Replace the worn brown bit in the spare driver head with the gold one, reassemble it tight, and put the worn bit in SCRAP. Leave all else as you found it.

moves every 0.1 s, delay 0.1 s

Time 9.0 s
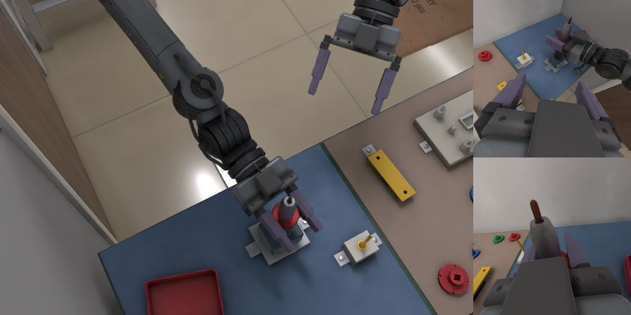C566 R527695302561517423422500438046e439646405 L542676354472559425406500535094e577641482

hold
hold
R500501501500500500510
R500501500500500500505
hold
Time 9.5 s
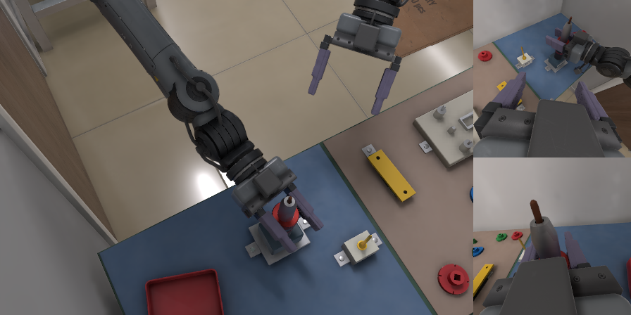C566 R528695302563517425423500436046e438646404 L542676354472559425406500535094e577641482

hold
hold
hold
R499500498499501500500
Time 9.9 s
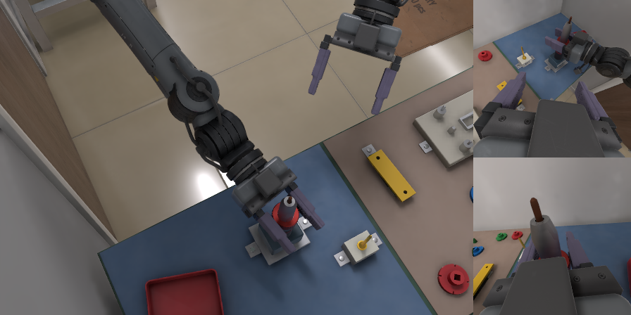C566 R528695302563517425423500436051e438646404 L542676354472559425406500535094e577641482

R497500495500503500500
R493499499500503500500
R487499510
R480500519
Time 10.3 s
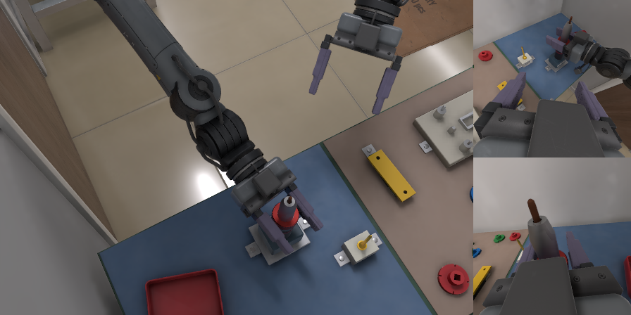C566 R527695302561517423422500438052e438646405 L543676354472559425406500535094e577641482

R477501523
R484501519
R499500513
R510499502
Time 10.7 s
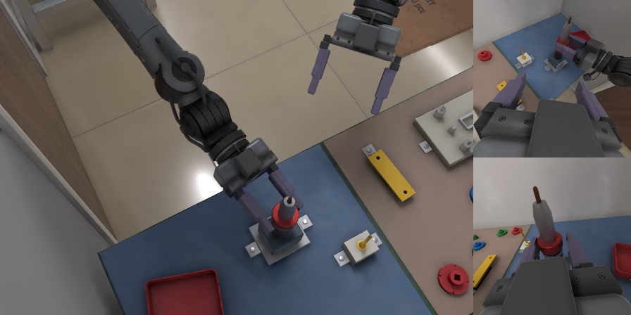C566 R519696311561517422421500438051e432645412 L542676354472559425406500535094e577641482

R516500489
R518500479
R520499477
R515498481
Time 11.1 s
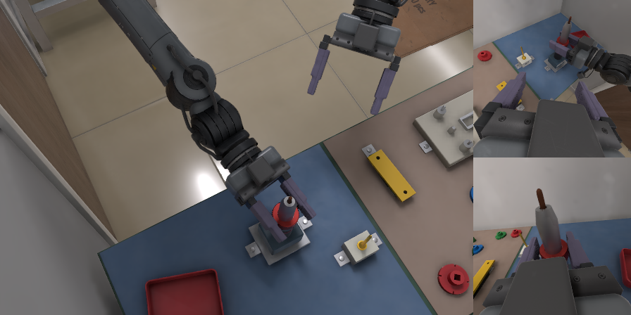C566 R525696306561517422421500438052e436646409 L542676354472559425406500535094e577641482

R504499487
R493500499
R484501512
R479501520
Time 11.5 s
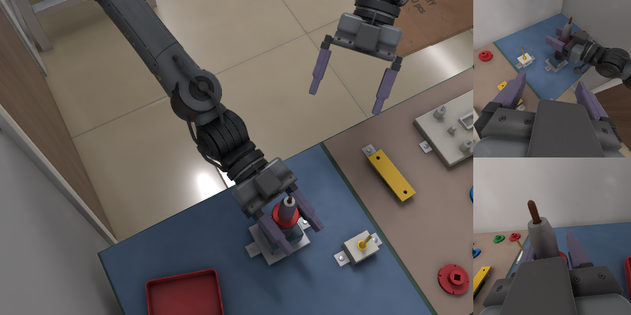C566 R527695302561517423422500438052e439646405 L543676354472559425406500535094e577641483

R477501522
R484500519
R498500514
R510500503
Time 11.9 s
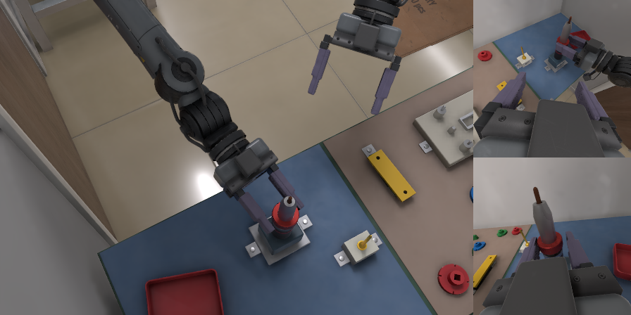C566 R520695311561517423421500438051e432645413 L542676354472559425406500535094e577641482

R517500489
R519499479
R520499476
R514498480
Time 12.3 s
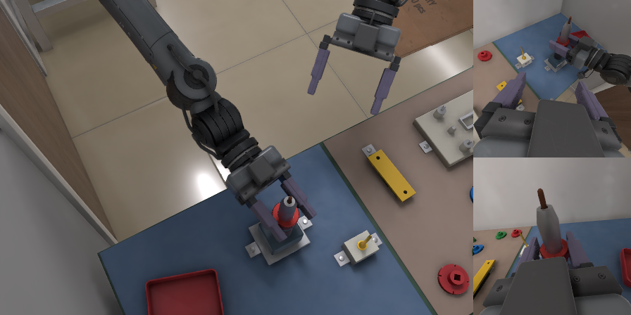C566 R525696306560517422421500439052e436646409 L542676354472559425406500535094e577641482

R505498487
R493500499
R483501512
R479501520
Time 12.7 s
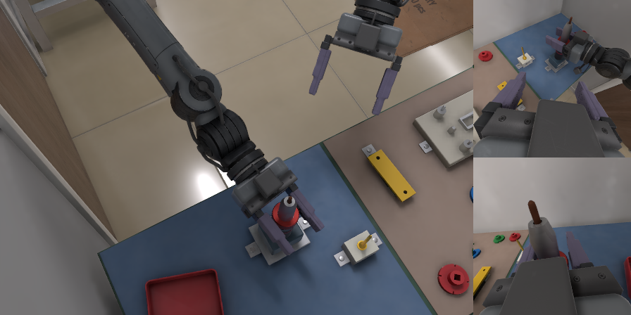C566 R527695302561517423422500438052e439646405 L543676354472559425406500535094e577641482

R478501522
R485501519
R499500514
R510499503
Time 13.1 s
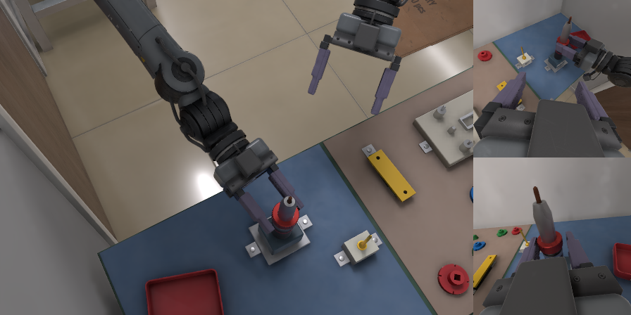C566 R520695311561517423421500438051e432645413 L542676354472559425406500535094e577641482

R516500488
R518500479
R520499476
R514499480
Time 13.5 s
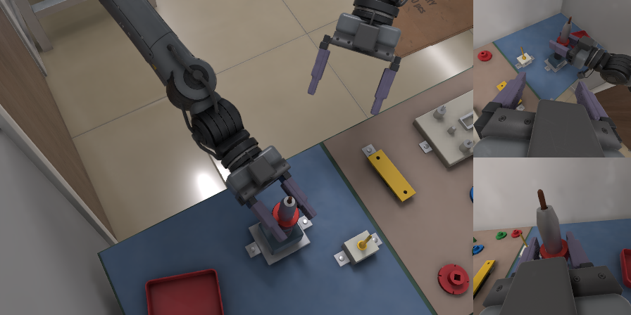C566 R526696306561517422421500438051e436646409 L542676354472559425406500535094e577641482

R505498487
R493500499
R483501512
R479501520
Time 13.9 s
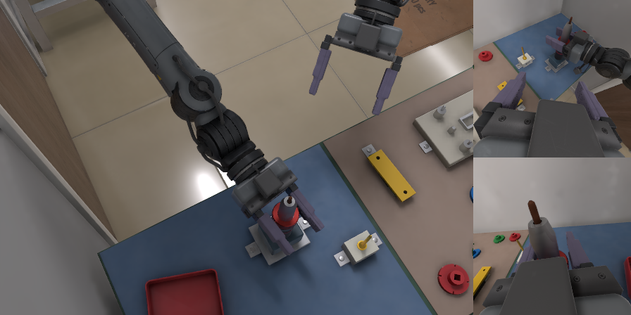C566 R527695302561517423422500438052e439646405 L543676354472559425406500535094e577641482

R478501522
R485500519
R499500513
R510499502
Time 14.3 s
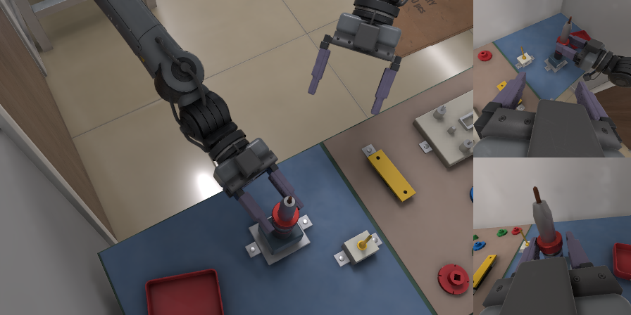C566 R519695311561517423421500438051e432645413 L542676354472559425406500535094e577641482

R517500489
R518500479
R520499476
R514500480
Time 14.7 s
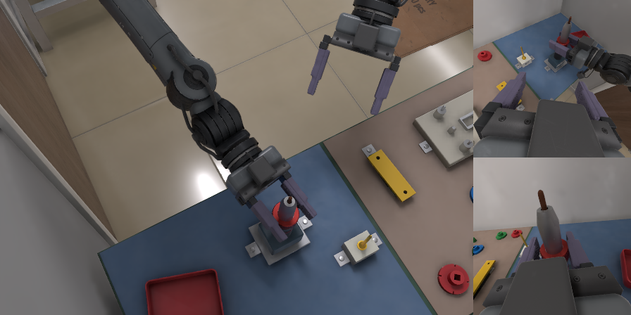C566 R526696306561517422421500438052e437646409 L542676354472559425406500535094e577641482

R504499488
R492500499
R484500512
R479501520
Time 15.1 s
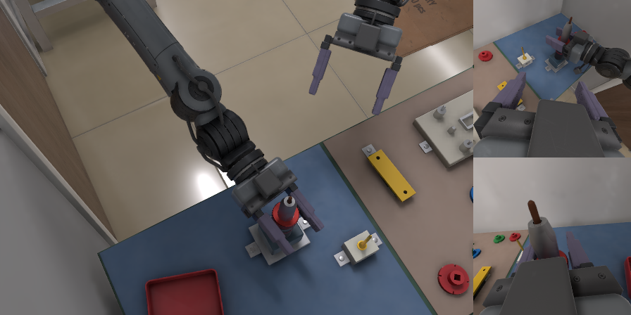C566 R527695302561517423422500438052e439646405 L543676354472559425406500535094e577641482

R477501522
R484500518
R495501510
R501500504
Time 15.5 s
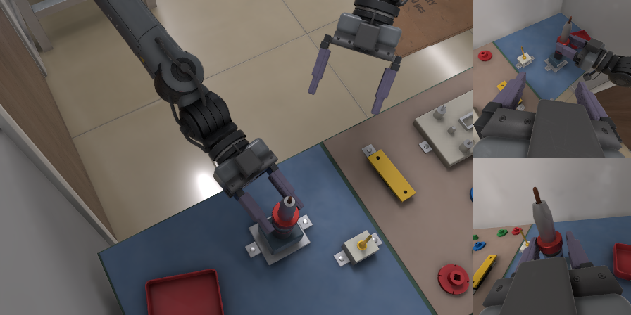C566 R519695311561517423421500438051e432645413 L542676354472559425406500535094e577641482

hold
R501500501
hold
hold
R503500502
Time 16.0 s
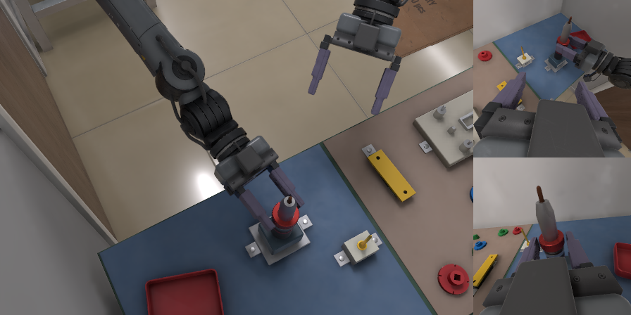C566 R520695311561517423421500438051e432645414 L542676354472559425406500535094e577641482

R506500502
R511500493
R516500483
R520499477
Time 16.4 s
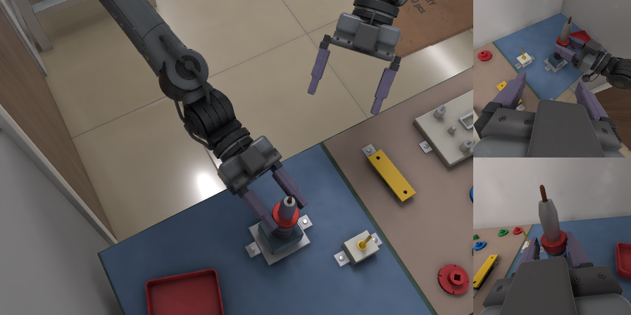C566 R522696311561517422421500438051e434646413 L542676354472559425406500535094e577641482

R519500478
R509499483
R499498492
R488500505
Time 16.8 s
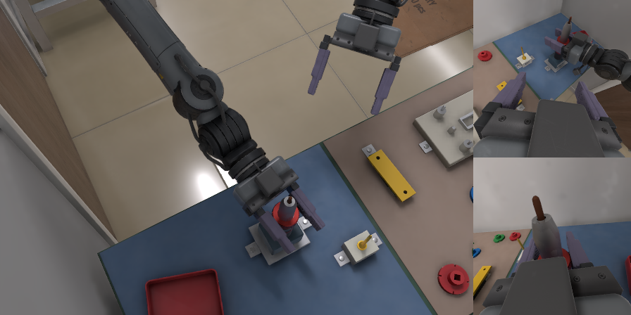C566 R528695302561517423421500438051e440646405 L542676354472559425406500535094e577641482

R481501517
R478501522
R479501521
R489501515
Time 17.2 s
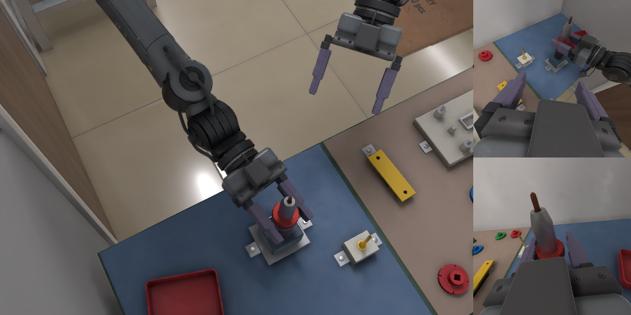C566 R522695307561517423421500438051e434646410 L542676354472559425406500535094e577641482

R498500507
R503500502
hold
hold
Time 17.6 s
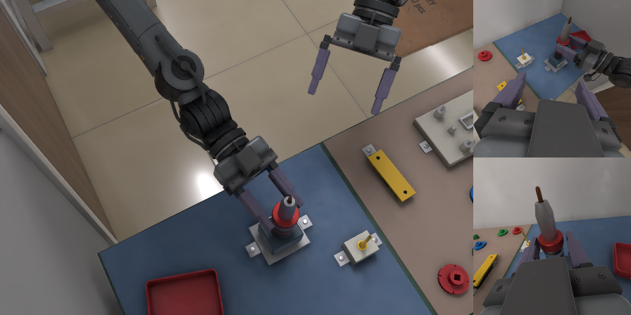C566 R520695311561517423421500438051e432645414 L542676354472559425406500535094e577641482

hold
R496499505501500501481 L500500500500500500460
R492498511502500502500 L500500500500500500460
R484498519504501503500e481495516 L499500500500500500460
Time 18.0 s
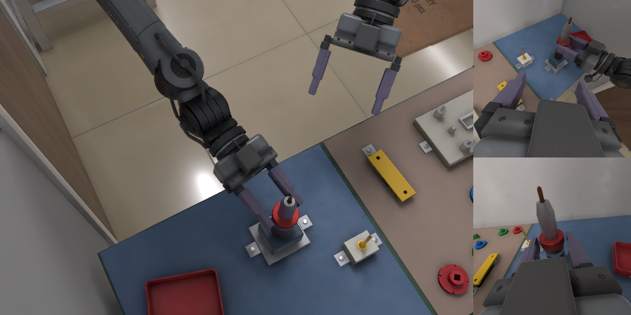C566 R519695313561518423421500438051e431645414 L542676354472559425406500535094e577641482

R478497524506502504500 L499500499500500500460
R473495525509504506500 L496502495499500500468
R471493523510506508500 L493504488
R472493520510507508500 L487506478
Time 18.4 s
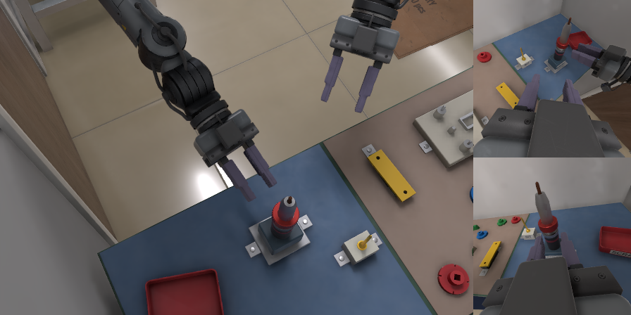C566 R509693323555532423419500442032e422642424 L541677352472559424406500535042e576641482

R476494516510507506500 L482507469499499501500
R483495510507505504500 L479509464
R490497506504503503500 L478510463
R496499503 L478509462499500500500
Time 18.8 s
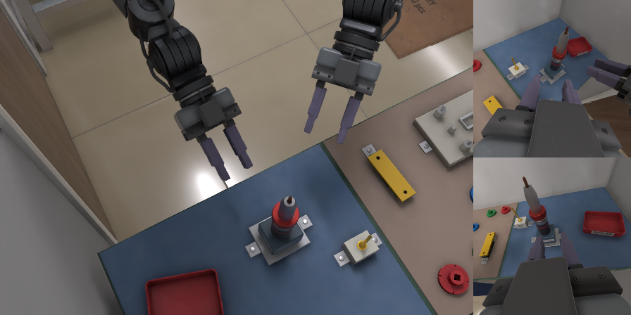C566 R499691329546545423414500449032e417638434 L533681338472558423406500534042e570644470

L478509463498499500500
L479509465
L481508468499500501500
L486506472
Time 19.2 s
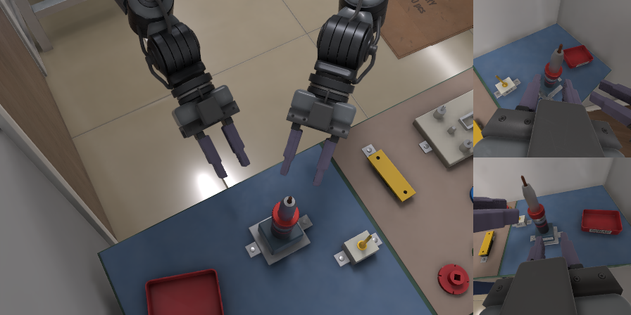C566 R499691330545546424414500449032e417637435 L523685322472556422406500534042e562645454

L490504476
L492503480
L494502484
L496501489
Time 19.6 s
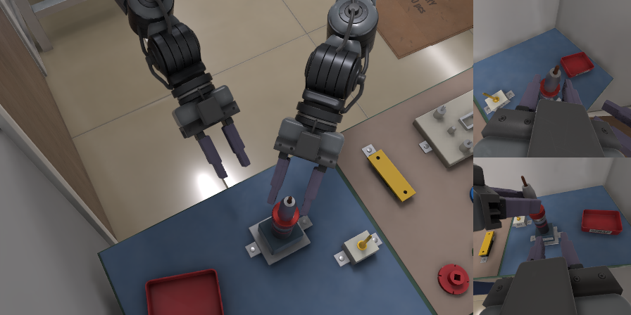C566 R499691330545546423414500449032e417637435 L519687312471556422406500534042e557643442

L497500493
L499501497
L500500499
hold
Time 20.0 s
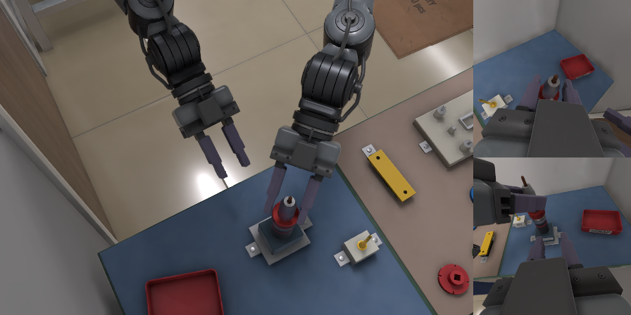C566 R499691330545546424414500449032e417637435 L518687309471556422406500534042e556642439

hold
L500500500500500500460
L500500500500500500460
L500500500500500500460
hold
L500500500500500500460
hold
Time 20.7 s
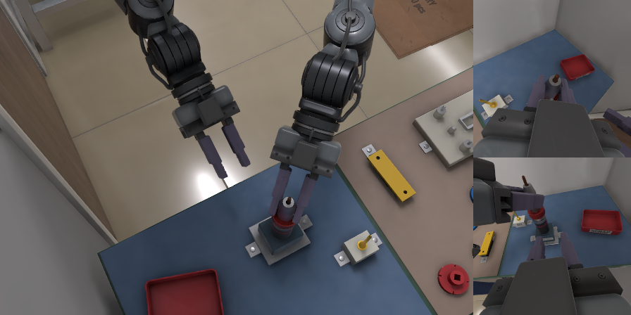C566 R499691330545546424414500449032e417637435 L518686309471555422406500534026e556642439

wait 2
L500501501
L500500501
L500496501
L500492500
L500485500
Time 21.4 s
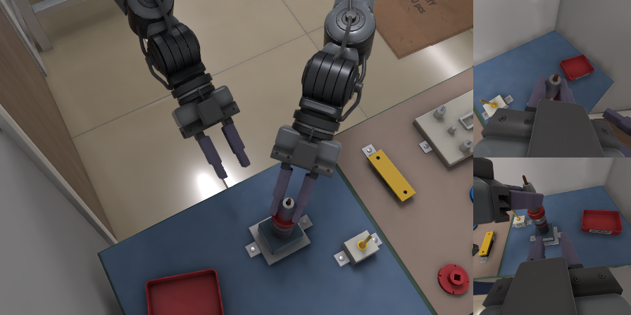C566 R499691330545546424414500449032e417637435 L518686309472556422406500534025e556642439

L500475500
L500462498
L499449496
L499445496
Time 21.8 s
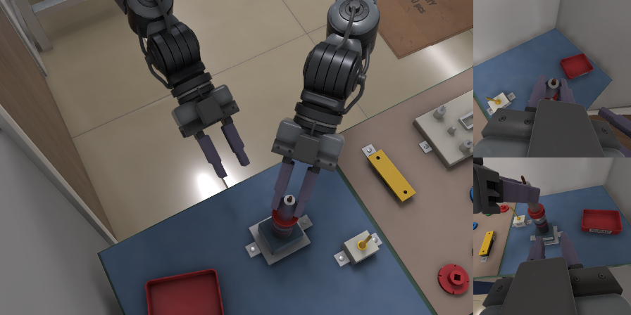C566 R499691330545546424414500449032e417637435 L519681311472559424406500534025e557642439

L499445495
L505466504
R500501502501500500500 L507483508
L505493505
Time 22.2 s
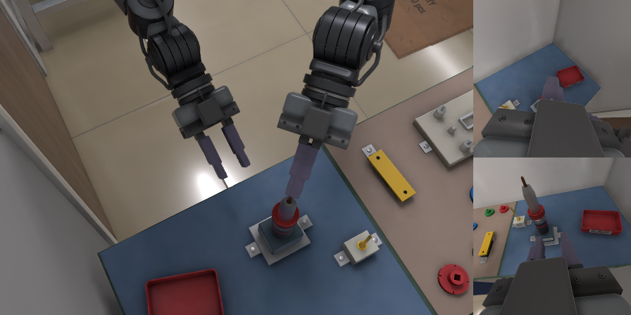C566 R499691330545547424414500449032e417637435 L519662310472556422406500534000e557642439

hold
R500500499
L500501500500499500500
hold
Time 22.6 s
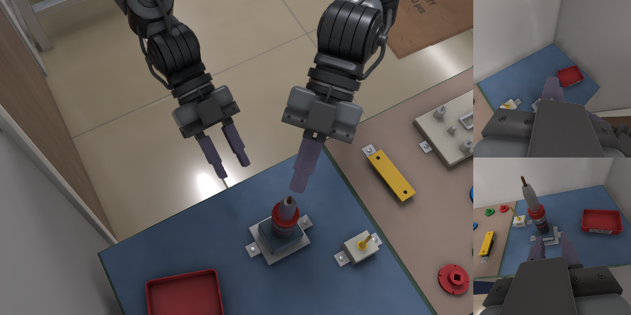C566 R499691330545547424414500449032e417637435 L520661311472556422406500534000e558642440

hold
R504501497498499499519 L500500500500500500540
R508502494496498497500 L500500500500500500540
R515503490492496495500 L500500500500500500540
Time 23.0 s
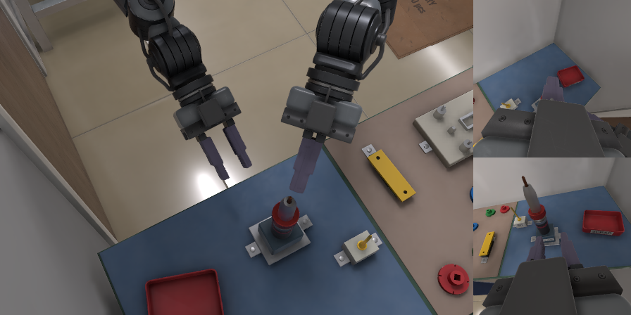C566 R500691329546545423414500449032e417637435 L520661311472556422406500533000e558642440

R520505487489494493500 L500500500500500500540
R523505484488494492500 L500500500500500500540
R524505482488494492500 L500500500500500500535
R523505482491495493500
